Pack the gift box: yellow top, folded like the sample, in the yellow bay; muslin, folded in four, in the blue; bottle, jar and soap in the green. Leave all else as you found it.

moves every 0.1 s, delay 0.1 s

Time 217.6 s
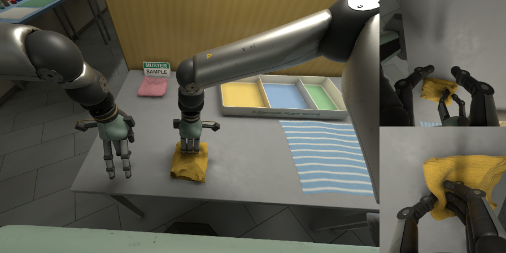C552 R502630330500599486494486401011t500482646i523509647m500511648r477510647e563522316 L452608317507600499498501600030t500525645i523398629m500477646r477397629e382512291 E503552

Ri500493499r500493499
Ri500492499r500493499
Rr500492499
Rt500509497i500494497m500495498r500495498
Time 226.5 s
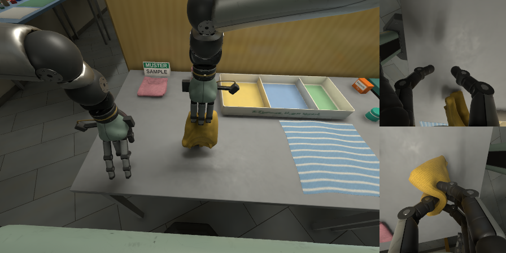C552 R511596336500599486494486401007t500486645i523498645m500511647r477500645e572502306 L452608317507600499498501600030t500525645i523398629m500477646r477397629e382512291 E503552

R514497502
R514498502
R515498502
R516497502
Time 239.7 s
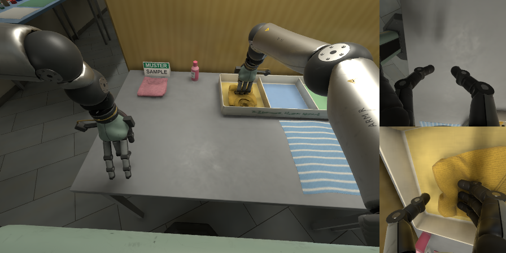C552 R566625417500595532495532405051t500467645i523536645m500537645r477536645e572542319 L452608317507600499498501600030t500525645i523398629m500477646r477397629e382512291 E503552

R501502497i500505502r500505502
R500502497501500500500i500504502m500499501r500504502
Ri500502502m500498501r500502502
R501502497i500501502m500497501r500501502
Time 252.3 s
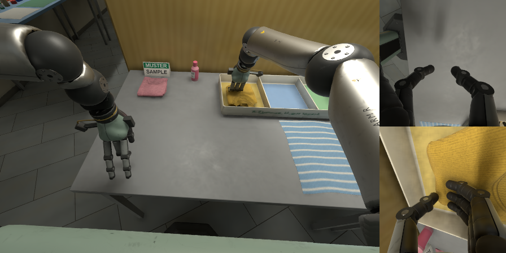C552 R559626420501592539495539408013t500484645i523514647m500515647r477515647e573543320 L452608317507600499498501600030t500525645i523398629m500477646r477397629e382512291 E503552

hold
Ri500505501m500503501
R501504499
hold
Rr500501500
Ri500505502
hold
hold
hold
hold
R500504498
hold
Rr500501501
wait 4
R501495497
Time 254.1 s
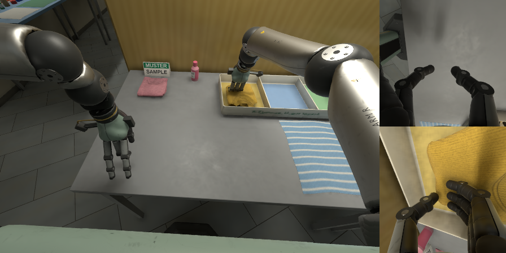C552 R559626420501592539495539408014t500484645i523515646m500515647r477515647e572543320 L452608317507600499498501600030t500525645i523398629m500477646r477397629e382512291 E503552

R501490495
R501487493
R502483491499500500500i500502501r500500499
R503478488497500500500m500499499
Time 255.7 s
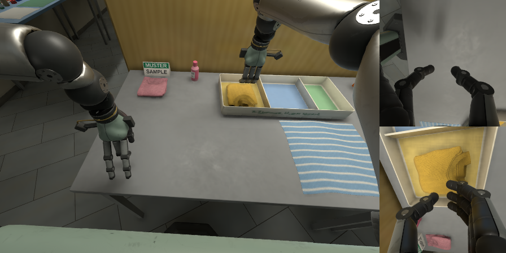C552 R563602401500599514495514401014t500484645i523515647m500515647r477515646e573526316 L452608317507600499498501600030t500525645i523398629m500477646r477397629e382512291 E503552

hold
hold
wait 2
R500500497
hold
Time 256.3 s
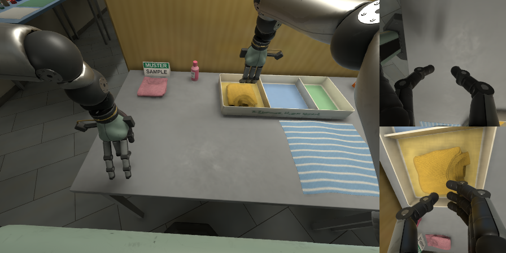C552 R563602401500599514495514401014t500484645i523515647m500515647r477515646e573525316 L452608317507600499498501600030t500525645i523398629m500477646r477397629e382512291 E503552

hold
hold
B500498500
B500493500
B499486500
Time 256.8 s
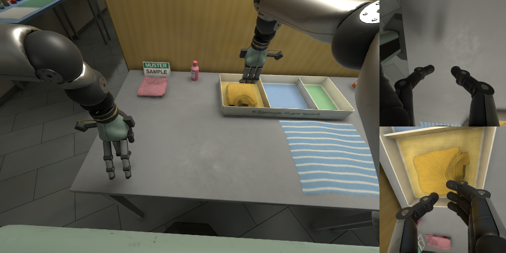C552 R563602401501599514495514401014t500484645i523515647m500515647r477515646e574525316 L452608317507600499498501600030t500525645i523398629m500477646r477397629e383512290 E503552

B498479500
R504500497 B498471500
B498464500
B497458500
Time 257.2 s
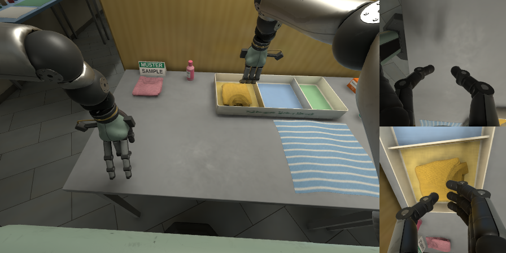C552 R564602400501599514495514401014t500484645i523515647m500515647r477515646e576525316 L453608316507600499498501600030t500525645i523398629m500477646r477397629e385512291 E503552

B497453500
B496447500
B496442500
B496438500
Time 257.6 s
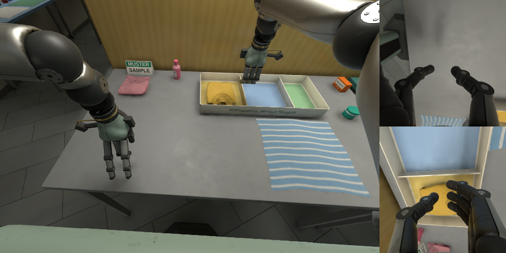C552 R564602400501599514495514401014t500484645i523515647m500515647r477515646e577525315 L453608316507600499498501600030t500525645i523398629m500477646r477397629e386512290 E503552

B496435500
B495433500
B495431500
B495429500
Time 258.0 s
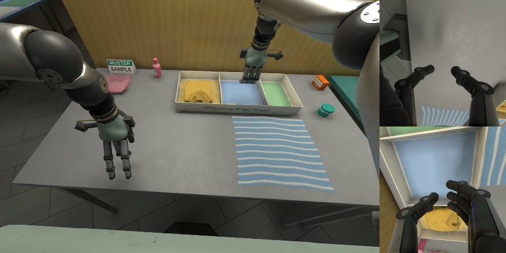C552 R563602400500599514495514401014t500484645i523515647m500515647r477515646e577525315 L452608316507600499498501600030t500525645i523398629m500477646r477397629e386512290 E503552

B495429501
B495429500
B496431500
B496431500
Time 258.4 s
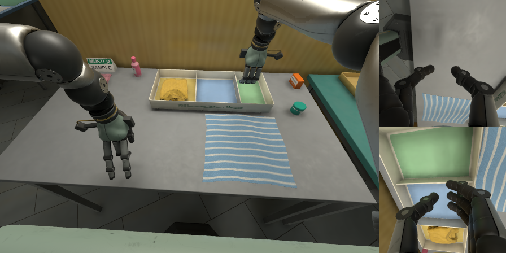C552 R563602401500599514495514401014t500484645i523515647m500515647r477515646e577525316 L452608317507600499498501600030t500525645i523398629m500477646r477397629e386512290 E503552

B496435501
B495438500
B496443500
B496447500
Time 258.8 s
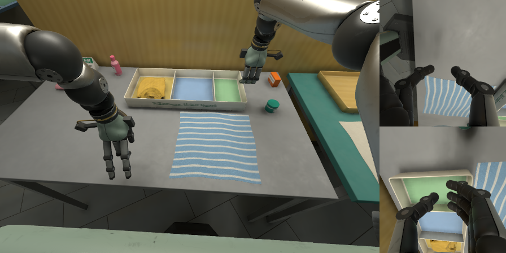C552 R563602400500599514495514401014t500484645i523515647m500515647r477515646e576525316 L452608316507600499498501600030t500525645i523398629m500477646r477397629e385512290 E503552

B497452500
B497458500
B498465500
B498471500
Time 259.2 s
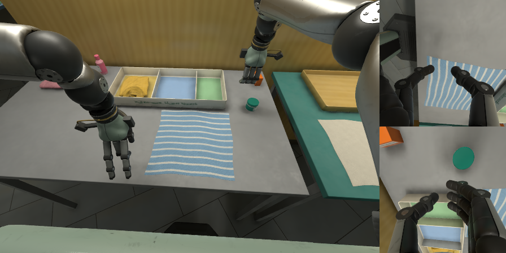C552 R563602401500599514495514401014t500484645i523515647m500515647r477515646e574525316 L452608317507600499498501600030t500525645i523398629m500477646r477397629e383512290 E503552

B499478500
B499485500
B499493500
hold
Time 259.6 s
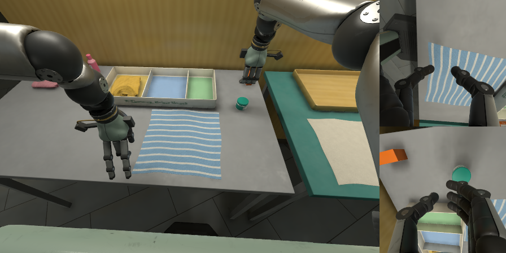C552 R563602401500599514495514401014t500484645i523515647m500515647r477515646e572525316 L452608317506600499498501600030t500525645i523398629m500477646r477397629e381512291 E503552

hold
hold
hold
hold
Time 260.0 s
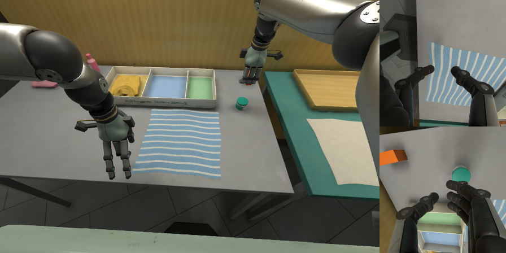C552 R563602400501599514495514401014t500484645i523515647m500515647r477515646e573525316 L452608317507600499498501600030t500525645i523398629m500477646r477397629e382512291 E503552

Rt500499500i500501500m500501500r500501501
Rt500490504i500515504m500510503r500512503
Rt500473506i500546504m500529505r500536505
R500499498t500455504i500570492m500544503r500564496
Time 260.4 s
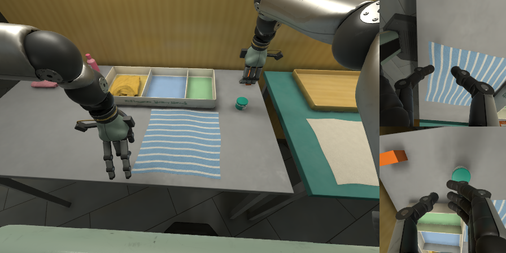C552 R563602400500599514495514401024t500479647i523524649m500521648r477522649e573525316 L452608317507600499498501600030t500525645i523398629m500477646r477397629e382512291 E503552

Rt500450497i500564483m500546497r500567485
Ri500537484m500533494r500550479
Ri500515491m500518495r500526484
Rt500490496i500512491r500513490
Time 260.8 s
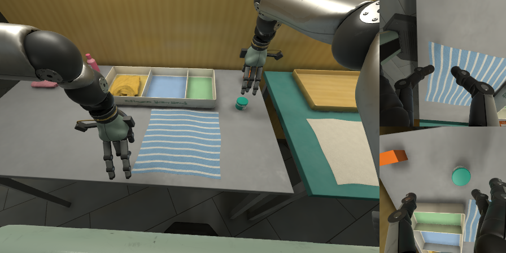C552 R563602401500599514495514401121t500431647i523592637m500570648r477594636e573525316 L452608317507600499498501600030t500525645i523398629m500477646r477397629e382512291 E503552

hold
R499500495t500500499i500507494m500498500 Lt500502500m500498500
R495500486499500500500t500504499m500494500 L501501498t500505500m500495500
R491499477t500508500m500491500 L501502497
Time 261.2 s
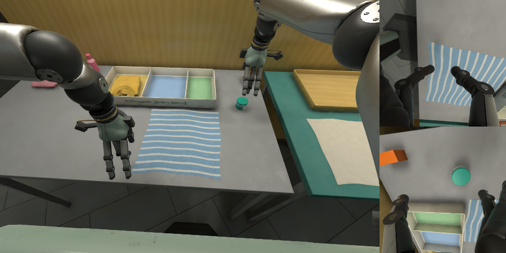C552 R563602399501599514494514401126t500426645i523601630m500572647r477602630e576524315 L452608316507600499498501600031t500525645i523398629m500476646r477397629e382512291 E503552

R489499472499500500500t500510500m500490500 L501503496500501501500
R488500470t500510500m500489500e519488491 L501503497
R486500468498501500500t500509500m500489500e515488491 L501503497
R485500465497501500500t500507500m500489500e513488491 L501504497500501501500
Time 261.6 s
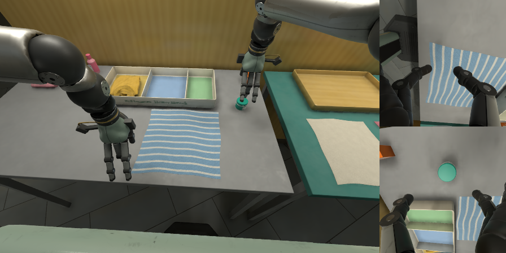C552 R557602388501599512494512401104t500438645i523602629m500559647r477602630e586519311 L452610316506600499499501600039t500529645i523398629m500472646r477397629e383513292 E503552

R483500461497501501500t500506500m500489500e513487490 L501505496
R482501458497500501500t500506499m500489500 L501505496501501501500
R481501455497500500500t500507499m500489500 L501505495501501501500
R480501454497501500500t500508499m500488500e507489491 L502505495
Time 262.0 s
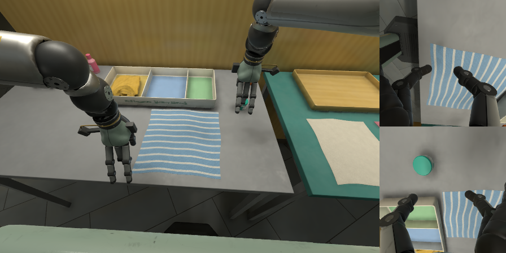C552 R549603371500600508493508401083t500445645i523602629m500546647r477602630e593514306 L453612314505600500500500600040t500529645i523398629m500472646r477397629e384513293 E503552

R479505452497501500500t500509500m500488500e505489492 L501506496500501501500
R478508451t500509500m500488500e506497496 L501506496500502501500
R479512452498500500500t500509500m500495500e506503499 L502506495
R480515451t500509500m500495500e503507502 L502507495500501501500
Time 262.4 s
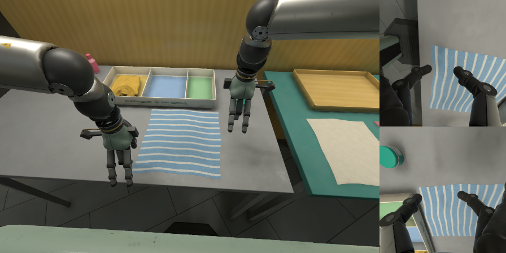C552 R540606350501600506492506400060t500454645i523602629m500532647r477602630e596512303 L453615313503600499502501600040t500529645i523398629m500472646r477397629e385514296 E503552

R480516453498500501500t500509500e500507503 L501506496
R480515454498501501500t500510500m500497500 L501506496501501501500
R481514458498501500500t500504500 L501505495
R483513460498500500500t500507499i500498502m500488497r500499501 L501505496500501501500
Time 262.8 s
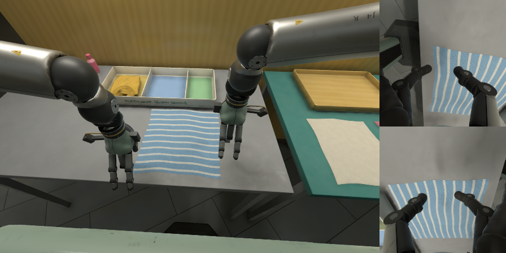C552 R531613330500600503491503400047t500464645i523602629m500529647r477602630e595514305 L453618311502600500504500600040t500529645i523398629m500472646r477397629e387514297 E503552

R484512463t500501500i500501500m500499500r500500499 L501505496
R486511467499500500500t500504500 L501504497500501501500
R487510470t500504500m500505501r500502498e487504508 L501503497
R488509471499500500500r500502498e487503507 L501503497500501501500
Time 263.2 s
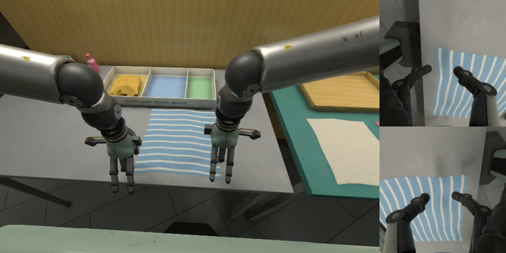C552 R524618315500600502491502400041t500467645i523603629m500526646r477599632e590517309 L454620310501600500505500600040t500529645i523398629m500472646r477397629e388515299 E503552

R489508473e488504507 L501503496
R491507477499500500500r500504496e489506507 L501503497
R495504487r500503497e493503504
Rr500503498
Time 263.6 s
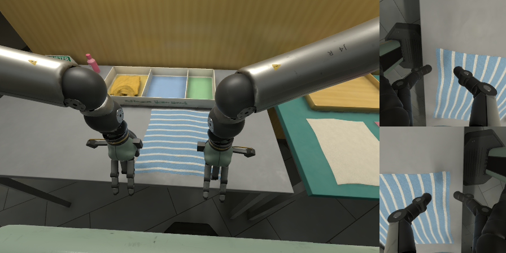C552 R519622305500600501491501400040t500470645i523603629m500528647r477599632e585518311 L454622309500600499506501600040t500529645i523398629m500472646r477397629e389516300 E503552

R501500499
Rr500504497
hold
Rr500501499
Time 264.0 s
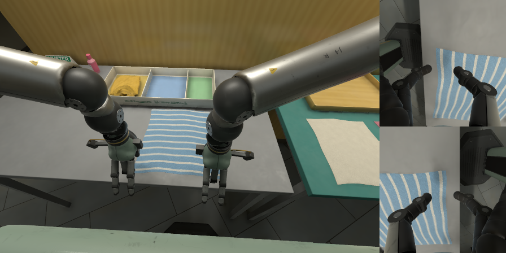C552 R519622305500600501491501400040t500470645i523603629m500528647r477602629e585518311 L454622309500600500506500600040t500529645i523398629m500472646r477397629e389516300 E503552

R500499500 L500499499
hold
R500499500r500502498 L500499499
L500499499
hold
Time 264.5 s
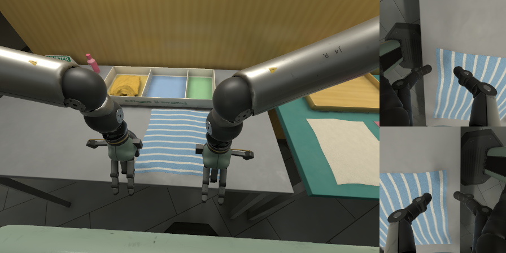C552 R519622305500600500491500400040t500470645i523603629m500528647r477601631e585518311 L454622309500600500505500600040t500529645i523398629m500472646r477397629e389516300 E503552

hold
R501501499499500501500 L501502498
R502505499 L501505498
R503509499499500500500 L502509497499501500500
R503512499499500500500 L503512497
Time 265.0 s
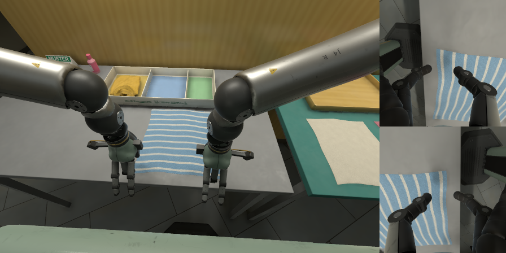C552 R520624305500600499491499400040t500470645i523603629m500528647r477601631e585520312 L454624309500600499506501600040t500529645i523398629m500472646r477397629e389517301 E503552

R502513498498501500500 L502513496499500501500e503516510
R503513498498501501500 L502513496498500501500e502519510
R503512499498500501500 L502512497
R503510499 L503510497499500500500
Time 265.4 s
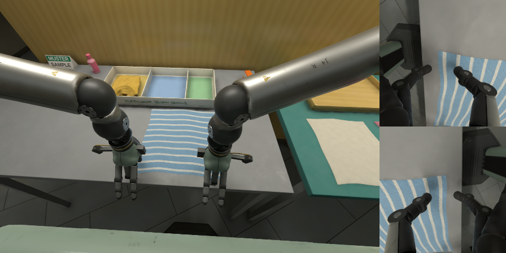C552 R521630305499600496490496401040t500470645i523603629m500528647r477601631e586525313 L455630308499600497506504600040t500529645i523398629m500472646r477397629e391523305 E503552

R501506499 L502506497
hold
hold
hold
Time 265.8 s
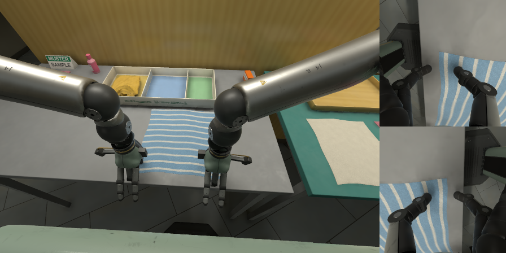C552 R521632305499600496490496401040t500470645i523603629m500528647r477601631e586526313 L455632307499600496506504600040t500529645i523398629m500472646r477397629e391525306 E503552

hold
R501500499 L501500500
hold
R501501499 L500500499
L500500498
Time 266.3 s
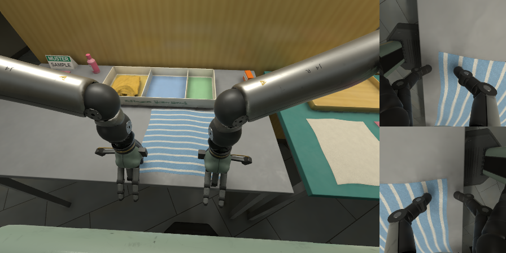C552 R521632305499600496490496401040t500470645i523603629m500528647r477601631e586526313 L455632307499600496506504600040t500529645i523398629m500472646r477397629e391525306 E503552

R500501499 L500501498
hold
L501500500
R501500499 L501500500
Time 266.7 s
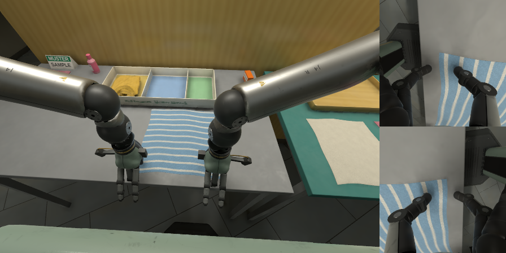C552 R521633305499600496490496401040t500470645i523603629m500528647r477601631e586527313 L455633307499600496506504600040t500529645i523398629m500472646r477397629e391525306 E503552

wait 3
R500500499
L500500499
hold
R500501499 L500501499
hold
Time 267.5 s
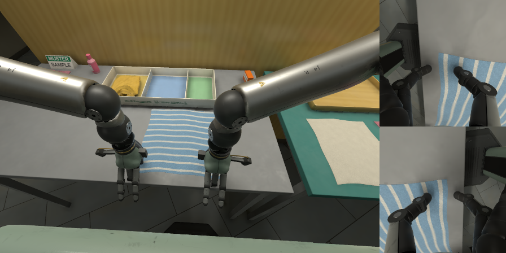C552 R521633305499600496490496401039t500471645i523603629m500528647r477601631e586527314 L455633308500600496506504600039t500529645i523398629m500472646r477397629e391526306 E503552

L501501498
R501500498
Rt500500501
R501501499 L500500499
Lt500501500
hold
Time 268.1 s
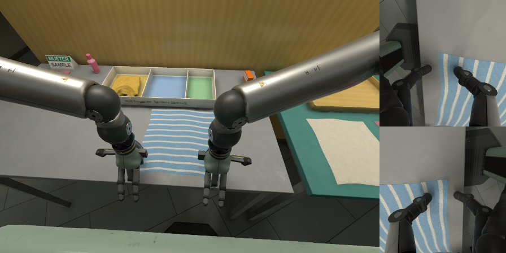C552 R521633305499600496490496401039t500471645i523603629m500528647r477601631e586527314 L455633308500600496506504600040t500530645i523398629m500472646r477397629e391526306 E503552

hold
Rt500502500m500498500r500502498 Lt500498500m500502500
R500501500499500500500t500505500m500495500 L501500500t500495500m500505500
R501500501t500505500 L501500501
R501501501t500505500m500495500 L500500502t500495500m500505500
R501501501t500505500m500495500 L500500502t500495500m500505500
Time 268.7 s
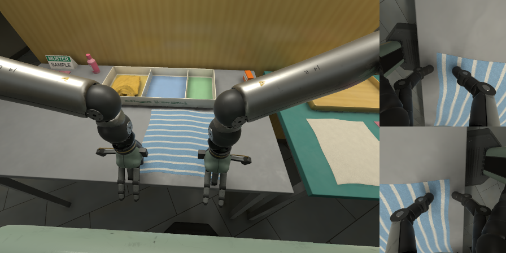C552 R521633306499600496490496401030t500476645i523603629m500523647r477600631e586527313 L455633308500600496506504600031t500525645i523398629m500477646r477397629e391526306 E503552

R501500501t500505500m500495500 Lt500496500m500505500
R501500502t500505500m500495500 L501500501t500496500m500505500
R501500502t500505500m500495500 L501500502t500496500m500505500
R500500502t500504500m500495500 L501500502t500496500m500505500
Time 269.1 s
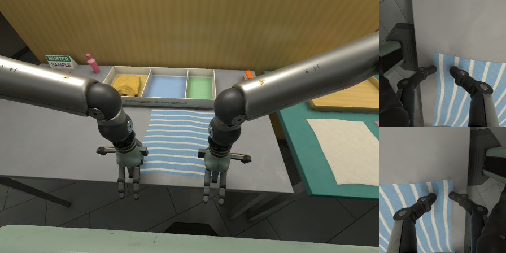C552 R521633307499600496490496401018t500481645i523603629m500517647r477600631e587527313 L455633309499600496506504600020t500520644i523398629m500483647r477397629e392526307 E503552

R500500501t500504500m500495500 L501500502t500496500m500505500
R501500501t500504500m500495500 Lt500496501m500505500
R501500502t500504500m500495500 L500500501t500497501m500505500
R501500502t500504500m500495500 L500500502t500496501m500505500
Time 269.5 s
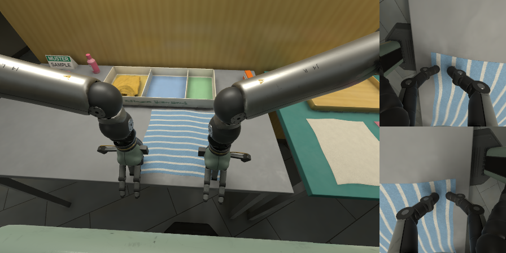C552 R521633308499600496490495401008t500486644i523603629m500511647r477600631e587527313 L455633310500600496506504600010t500516645i523398629m500488647r477397629e392526307 E503552

R501500501t500504501m500495500 L500500502t500496500m500505500
R501500501t500504501m500495500 L500500502t500495500m500505500
R500500502t500504501m500495500 L501500502t500495500m500505500
R500501502t500505500m500495500 L501500501t500496500m500505500
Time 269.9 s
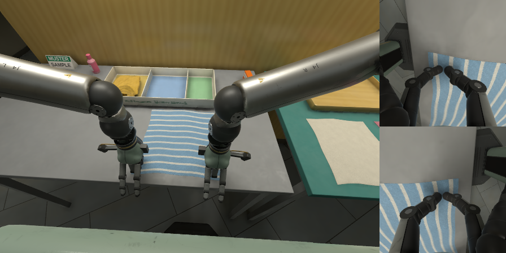C552 R521633309499600496490495401000t500490645i523603629m500506647r477600631e587527313 L455633312500600496506504600000t500510645i523398629m500494647r477397629e392526307 E503552

Rt500505500m500494500 Lt500496500m500505500
Rt500505500m500494499 L500501500t500496500m500505499
Rt500506500 L500501500t500495500m500505499
R501501499t500507497i500499501m500488494r500502498 L500501499t500495500
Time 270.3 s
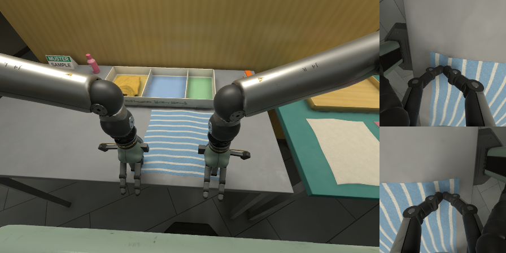C552 R521633310499600496490496401000t500493646i523603629m500506649r477600631e587527314 L455633312500600496506504600000t500508646i523398629m500495648r477397629e392526307 E503552

Rt500516491i500496503m500473485r500499500 Lt500494500m500503499
Rt500524485i500494505m500461473r500496503 Lt500493497i500501501m500511495r500501501
Rt500525484i500494505m500460471r500494504 Lt500484491i500503503m500526485r500503503
Ri500494505m500460471r500495503 Lt500476485i500505504m500538474r500505504
Rt500524485i500494505r500497502 Lt500475484i500506505m500540471r500506505
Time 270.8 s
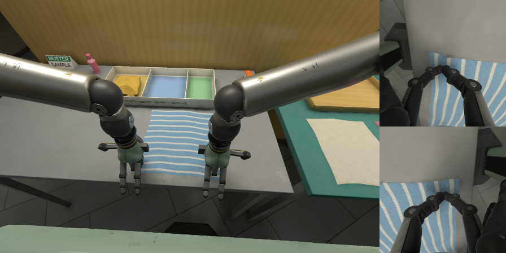C552 R521633309499600495490495401000t500495645i523597634m500505648r477591638e587527313 L455633312500600496506504600000t500506645i523399630m500495648r477399630e392526307 E503552

Ri500493505 Li500506505r500506505
Ri500493505 Li500506505r500506505
Rr500502499 Li500507505r500507505
Ri500496503 Li500507504m500540472r500507504
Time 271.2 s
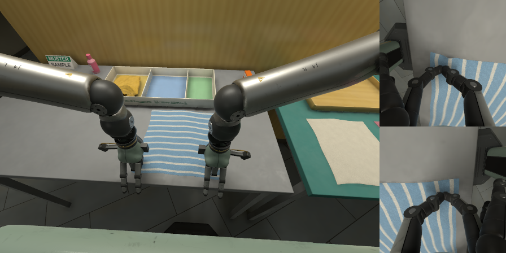C552 R521633309499600495490495401000t500495645i523590640m500505648r477587642e587527313 L455633312500600496506504600000t500505645i523406636m500495648r477406636e392526307 E503552

Ri500498501 Li500507504r500507504
Ri500500499 Li500507504r500507504
Li500507504r500507504
Li500507504r500507504
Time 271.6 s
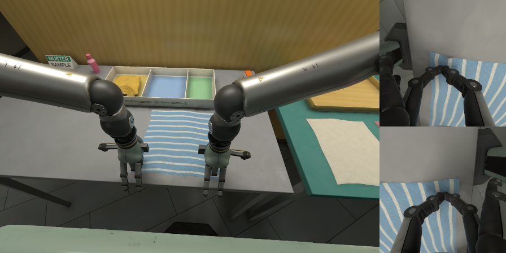C552 R521633309499600495490495401000t500495645i523584643m500505648r477589640e587527313 L455633312500600496506504600000t500505645i523415641m500495648r477415641e392526307 E503552

Li500506503r500507503
hold
Li500503501
hold
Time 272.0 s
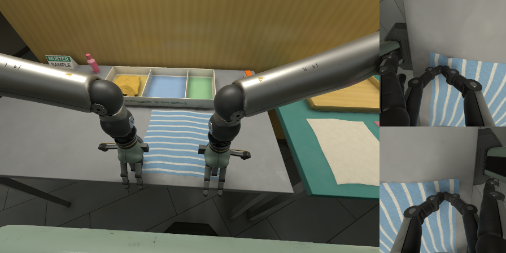C552 R521633309499600495490495401000t500495645i523583643m500505648r477589640e587527313 L455633312500600496506504600000t500505645i523423645m500495648r477423645e392526307 E503552

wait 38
R500498499 L500498499
R500495498 L500495498
R500491498 L501492497
R501490498 L501490497
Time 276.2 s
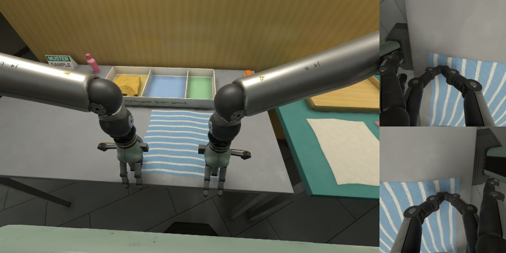C552 R521631309499600495490495401000t500495645i523583643m500505648r477589640e587526313 L455632311499600496506504600000t500505645i523423645m500495648r477423645e392525306 E503552

R501491497 L501490498
R500493498t500499500i500509494m500499499r500503498 L501492499t500501500i500496498m500501498r500496498
R500496499t500498500i500513491m500500499r500508494 L500496499i500487493r500487493
Rt500498500i500515489m500500499r500510492 Lt500496499i500483490m500507496r500483491
